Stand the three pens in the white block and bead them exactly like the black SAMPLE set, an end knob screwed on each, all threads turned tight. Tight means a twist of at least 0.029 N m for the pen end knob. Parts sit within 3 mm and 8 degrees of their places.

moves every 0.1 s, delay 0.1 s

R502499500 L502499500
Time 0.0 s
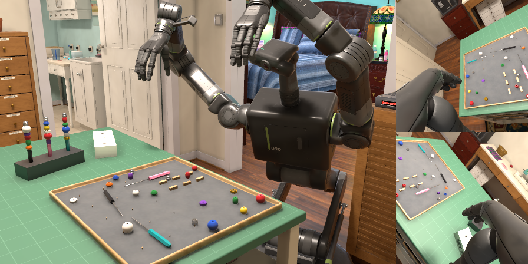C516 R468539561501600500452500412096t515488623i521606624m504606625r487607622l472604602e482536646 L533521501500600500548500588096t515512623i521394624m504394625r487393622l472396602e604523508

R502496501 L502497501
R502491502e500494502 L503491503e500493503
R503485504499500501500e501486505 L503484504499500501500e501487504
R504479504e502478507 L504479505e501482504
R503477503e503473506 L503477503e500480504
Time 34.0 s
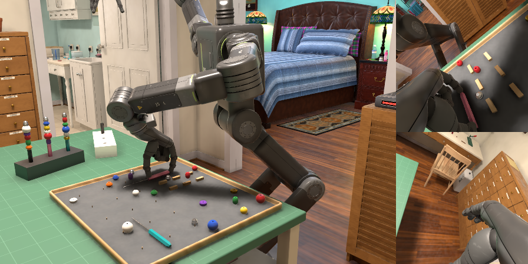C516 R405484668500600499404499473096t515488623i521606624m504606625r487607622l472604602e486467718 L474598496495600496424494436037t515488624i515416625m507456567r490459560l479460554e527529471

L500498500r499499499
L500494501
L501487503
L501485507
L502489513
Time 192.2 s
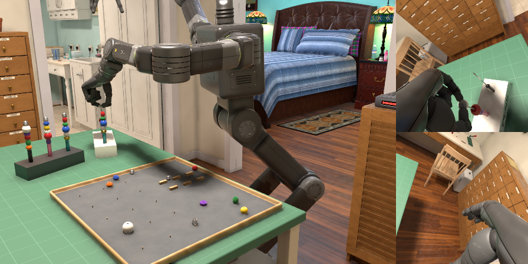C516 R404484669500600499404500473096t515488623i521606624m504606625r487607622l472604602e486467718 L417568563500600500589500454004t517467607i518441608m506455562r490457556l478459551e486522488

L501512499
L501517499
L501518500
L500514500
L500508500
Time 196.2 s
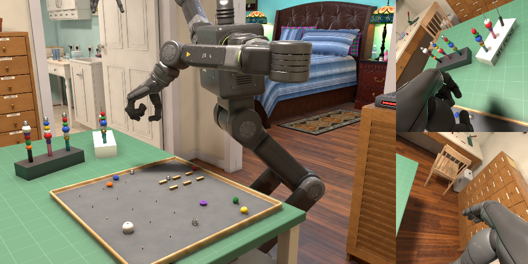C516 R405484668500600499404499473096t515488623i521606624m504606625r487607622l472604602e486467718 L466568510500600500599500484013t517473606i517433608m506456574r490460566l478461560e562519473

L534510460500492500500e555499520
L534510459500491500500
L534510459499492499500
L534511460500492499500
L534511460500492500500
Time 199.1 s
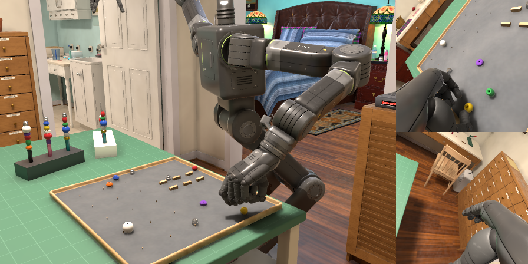C516 R405484668500600499404499473096t515488623i521606624m504606625r487607622l472604602e486467718 L528597443500600500596500527013t517473606i517433608m506456574r490460566l478461560e601526500

hold
L500505500
L500511500
L499513500
L499511500
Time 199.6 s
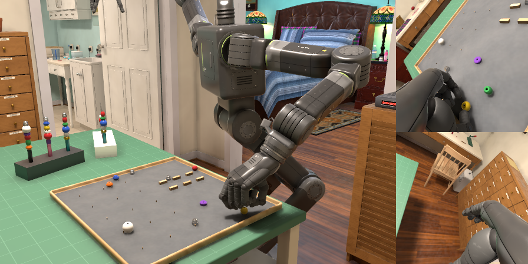C516 R405484668500600499404499473096t515488623i521606624m504606625r487607622l472604602e486467718 L528601443500600500596500527013t517473606i517433608m506456574r490460566l478461560e601527500

L499507501
L499504501
L499502500
hold
hold
Lt500497500i500502500
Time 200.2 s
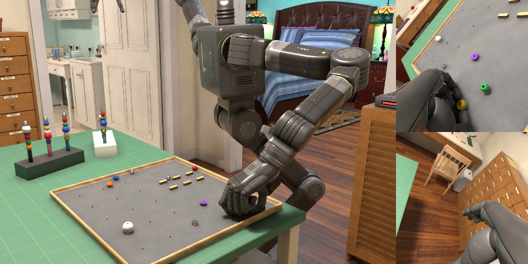C516 R405484668500600499404499473096t515488623i521606624m504606625r487607622l472604602e486467718 L528604443500600500596500527012t517473606i517434607m506456574r490460566l478461560e600528499

Lt500495500i500505500
hold
Li500504501
Lt500498500i500504501
Li500504500
L500501501t500502500i500501500
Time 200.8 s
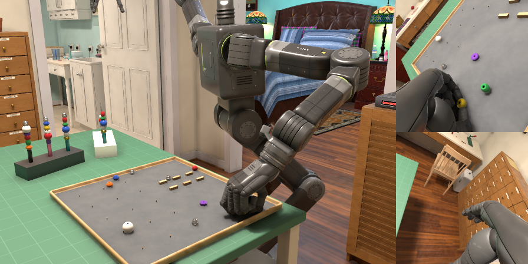C516 R405484668500600499404499473096t515488623i521606624m504606625r487607622l472604602e486467718 L528603442500600500596500527005t517468607i518439608m506456574r490460566l478461560e600528499

Lt501499499i501502499m500500499r500500499l501500499
Lt501497498i501503498m500500497r500500497l501500497
hold
Lt500496498i500504499m500500497r500500497l501500497
Lm500500497r500500497l501500497
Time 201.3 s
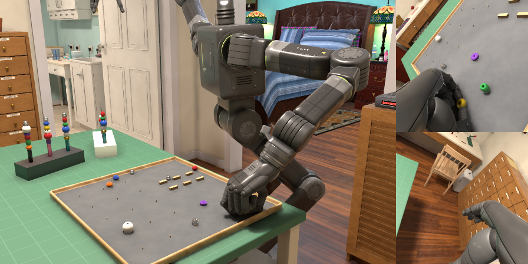C516 R405484668500600499404499473096t515488623i521606624m504606625r487607622l472604602e486467718 L528604443500600500596500527004t518467606i519440607m506456571r490460563l479461557e600528499

Lm500500497
Lm500500497r500500497l500500498
L499496500i501504499m500500497r499500497l500500498
L499490500
L495482500i501505498m500500497r500499498l500499498
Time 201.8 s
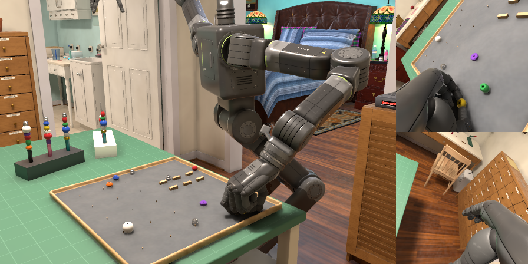C516 R405484668500600499404499473096t515488623i521606624m504606625r487607622l472604602e486467718 L528603443500600500596500527003t518466606i518440608m507456567r490460559l479461553e601527500

L488477501
L472475505
L458475510t500497499m500499498r499499499l500499499
L451476516
L451478521e485490485
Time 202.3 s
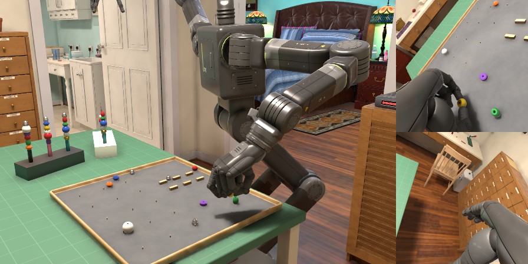C516 R405484668500600499404499473096t515488623i521606624m504606625r487607622l472604602e486467718 L515591445501600500596500527003t517467606i518440608m507455563r490459557l479459551e596520494

L454480526r500498499l500499500
L455480529
L456482532
L456483533
L456484535e476503483
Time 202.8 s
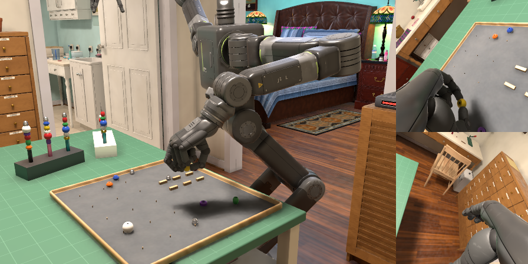C516 R405484668499600499404499473096t515488623i521606624m504606625r487607622l472604602e486467718 L491581459501600500596499527004t517467606i518441608m507455563r490457556l478458551e585517485

L458485536e473506483
L459485537
L460486538500499501500
L461487539500498501500
L462487541500498500500
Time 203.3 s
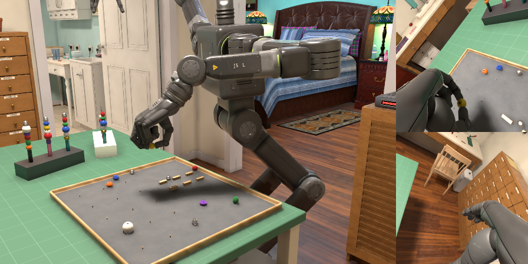C516 R405484668500600499404499473096t515488623i521606624m504606625r487607622l472604602e486467718 L469573477500600500596500528004t517467606i518441608m507455563r490457556l478458551e568519475

L462488541500498500500
L463488542500497500500
L464489543500497500500
L465489544500497500500e439498497
L466490545500496500500
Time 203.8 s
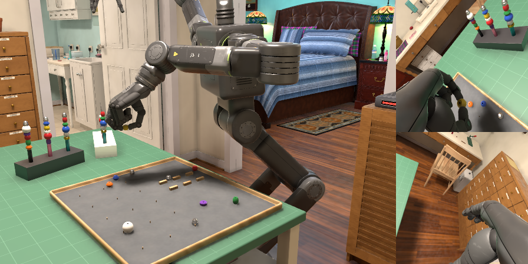C516 R405484668500600499404499473096t515488623i521606624m504606625r487607622l472604602e486467718 L449568499500600500595500532004t517467606i518441608m507455563r490457556l478458551e539521470

L468490545500496500500
L469492546500497500500
L470492546500497500500
L472493548500496500500
L474494550500496500500e441494529
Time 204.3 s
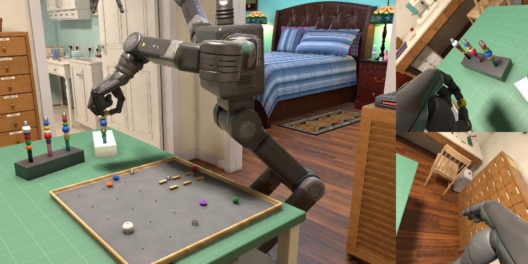C516 R404484668500600499404499473096t515488623i521606624m504606625r487607622l472604602e486467718 L431563523500600500592500539004t517467606i518441608m507455563r490457556l478458551e506519476

L476495551500497500500e446494531
L478496551500497501500e450494535
L483499552
L487500552500498501500
L494502544500498500500
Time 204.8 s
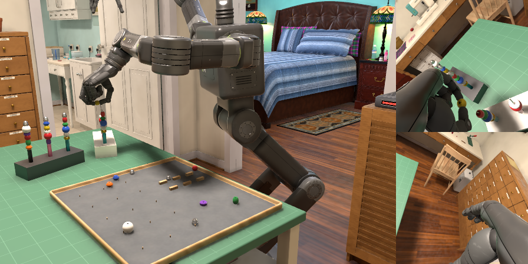C516 R404484669500600499404500473096t515488623i521606624m504606625r487607622l472604602e486467718 L419562550500600499590500544004t517467606i518441608m507455563r490457556l478458551e479517494

L500503534500498500500
L502503521
L502502509
L501500503
L501499500
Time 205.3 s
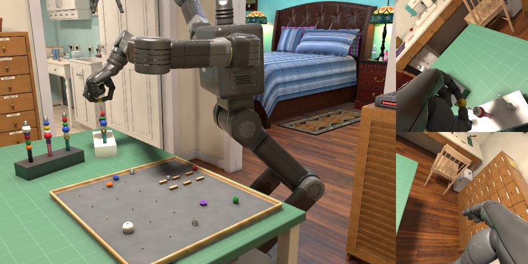C516 R404484669500600499404500473096t515488623i521606624m504606625r487607622l472604602e486467718 L418563563500600499589500546004t517467606i518441608m507455563r490457556l478458551e472518502

hold
hold
hold
hold
L503499498e501496499
hold
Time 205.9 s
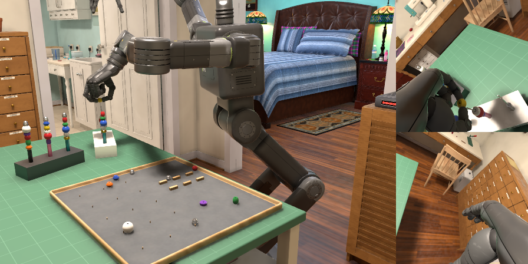C516 R404484669500600499404500473096t515488623i521606624m504606625r487607622l472604602e486467718 L418563563500600499589500546004t517467606i518441608m507455563r490457556l478458551e472518502

hold
hold
L501500500
L502502500
L503504499
L502505499
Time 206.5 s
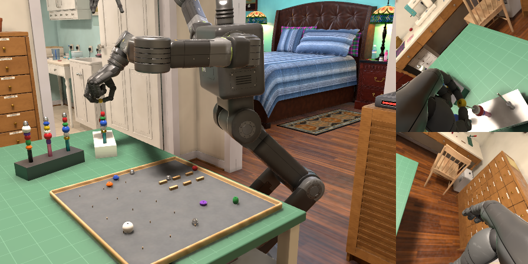C516 R404484669500600499404500473096t515488623i521606624m504606625r487607622l472604602e486467718 L419564563500600499589500546004t517467606i518441608m507455563r490457556l478458551e472518502

L501505499
L501504499
L501504499
L501504499
L501503499
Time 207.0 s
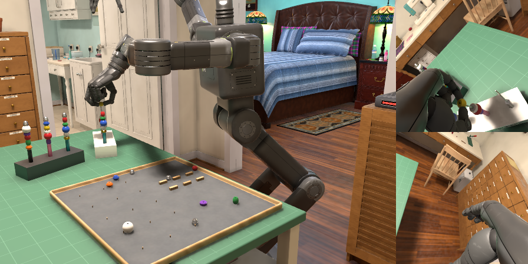C516 R404484669500600499404500473096t515488623i521606624m504606625r487607622l472604602e486467718 L419567563500600499589500546004t517467606i518441608m507455563r490457556l478458551e473520502

hold
L501500499
hold
hold
L501504500
L501509500
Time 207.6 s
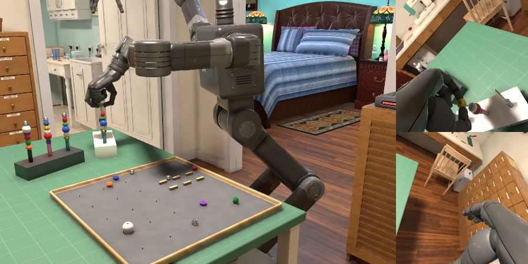C516 R404484669500600499404500473096t515488623i521606624m504606625r487607622l472604602e486467718 L419568563500600499589500546004t517467606i518441608m507455563r490457556l478458551e473520502

L501513500
L501513500
L501510499
L501505499
L501501499
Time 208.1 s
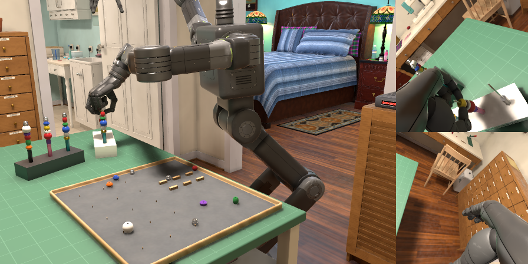C516 R404484669500600499404500473096t515488623i521606624m504606625r487607622l472604602e486467718 L419574563500600499589500546004t517467606i518441608m507455563r490457556l478458551e473524502

hold
hold
Lt501498499i501504498
Lt500499500i500501500
Lt500501500i500499500
Lt500501500i500499500
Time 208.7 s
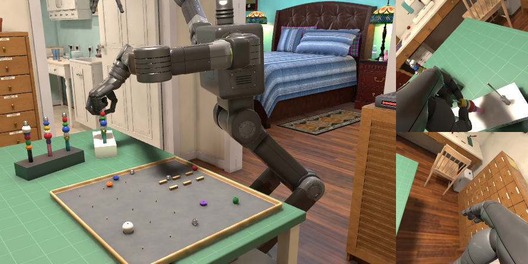C516 R404484669500600499404500473096t515488623i521606624m504606625r487607622l472604602e486467718 L419574563500600499589500546005t518467607i518440608m507455563r490457556l478458551e473524502

Lt500502500i500498499
Lt500503500i500498500
Lt499506500i499494500m500501502r500501501l500501501
Lt500504500m500501505r500501502l500500503
Lt500502500m500502507r500502506l501502505
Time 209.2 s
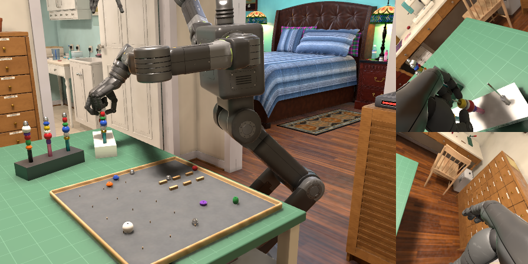C516 R404484669500600499404500473096t515488623i521606624m504606625r487607622l472604602e486467718 L419574563500600499589500546013t517473606i518434608m507456565r490458557l478459552e473524502

Lm500501507r500501504l500501503
Lm500500506r500503504l501502505
Lr500502503
L501498499r500501503
L501492499m500500501
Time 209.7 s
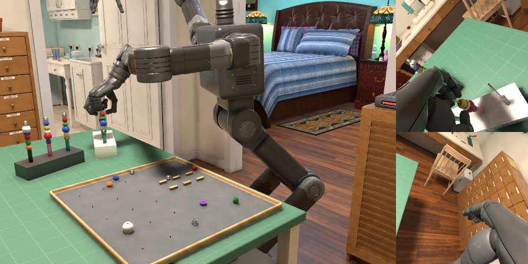C516 R404484669500600499404500473096t515488623i521606624m504606625r487607622l472604602e486467718 L419574563500600499589500546013t517473606i517433608m507457573r490461564l479461559e473524502

L501484499r500499501l500500501
L502475496r500499501e502485497
L504472490r500499501e506482492
L509478474r500499501
L514490458r500500501
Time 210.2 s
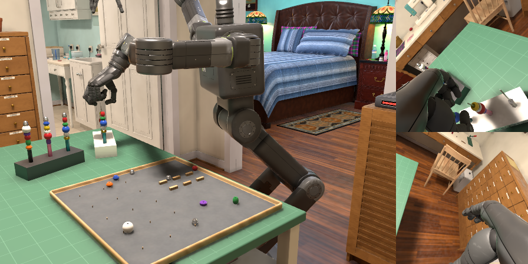C516 R404484669500600499404500473096t515488623i521606624m504606625r487607622l472604602e486467718 L420564558500600499589500546013t517473606i517433608m507457574r490460565l479461560e476518497

L516500450
L517507451
L516512452e541505468
L516516453e544505470
L515519454e544507475
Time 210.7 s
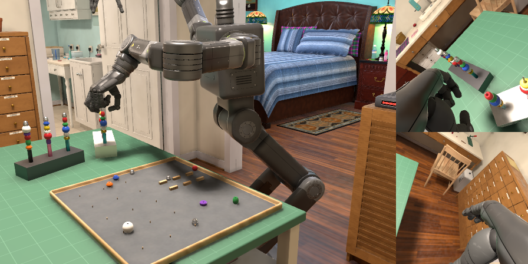C516 R404484668500600499404500473096t515488623i521606624m504606625r487607622l472604602e486467718 L429568533500600499589500546013t517473606i517433608m507457574r490460566l479461560e498520480

L515521455
L515523456
L515525457
L514526458
L513528458
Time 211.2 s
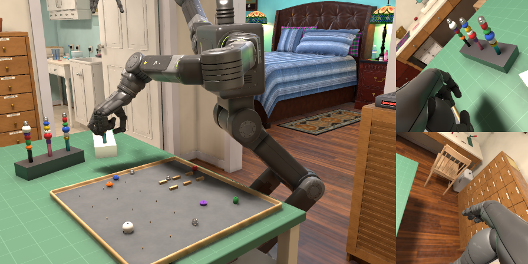C516 R404484668500600499404500473096t515488623i521606624m504606625r487607622l472604602e486467718 L438581510500600499589500546013t517473606i517433608m507457574r490460566l479461560e521525471

L513529460
L512530462
L510527469
L508522477
L504513486
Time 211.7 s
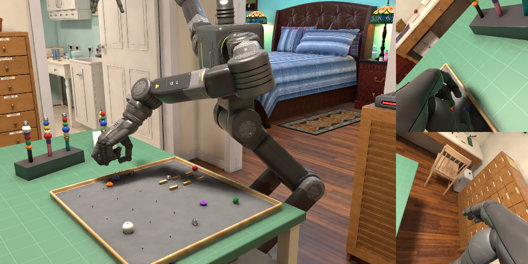C516 R405484668500600499404499473096t515488623i521606624m504606625r487607622l472604602e486467718 L444595493500600500589500546013t517473606i517433608m507457574r490460566l479461560e535527470

L502507493
hold
L500500500
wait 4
L499500501
hold
